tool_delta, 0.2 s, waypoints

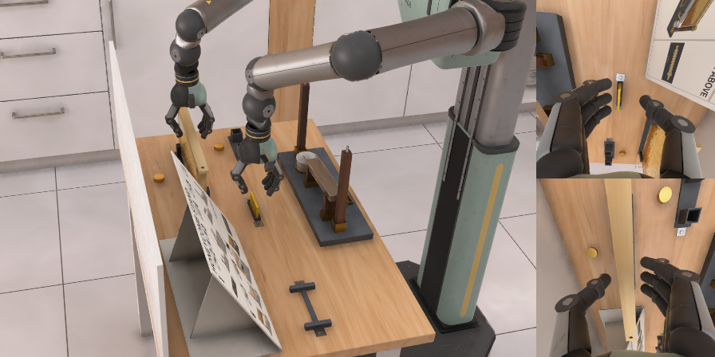R -169 1109 1734, 3 100 1, 97 -3 26, 43, tips 0 -31 145, 23 29 146, 0 29 146, -23 30 147. L 8 1134 1526, 0 100 0, -97 0 -26, 40, tips 0 30 145, 23 -28 146, 0 -28 146, -23 -28 146. Base. Camera 1266, 2 59 81, 100 -3 0

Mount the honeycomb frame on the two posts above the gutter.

R499500515500500500501i500500500m500500500r500500500 L500500500500500500501t500500500i500500500m500500500r500501500 B500500500
